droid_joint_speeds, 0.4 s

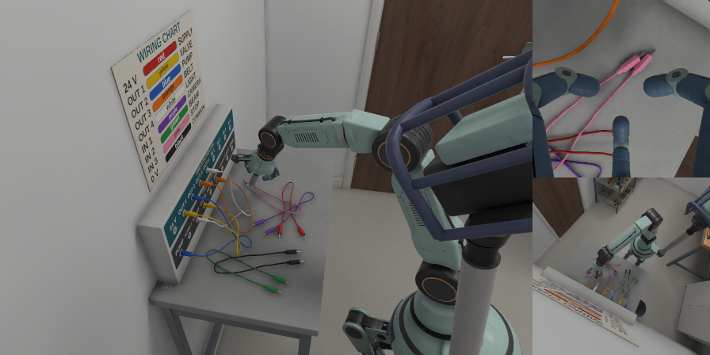R joints 10 11 89 -4 45 77, 579 -115 73, 38 -15 -92, 7 -98 18, 46, tips 0 -31 133, 27 16 133, -27 15 132. Torso joints 89. Base. Camera 131 664 829, 35 -68 -64, -89 -45 -2

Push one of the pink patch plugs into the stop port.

[0.00, 0.03, -0.03, -0.03, 0.02, 0.05, 0.68, 0.000, 0.000, 0.000, 0.000, 0.000, 0.000, 0.000, 0.000, 0.000, 0.000, 0.000, 0.000, 0.000]
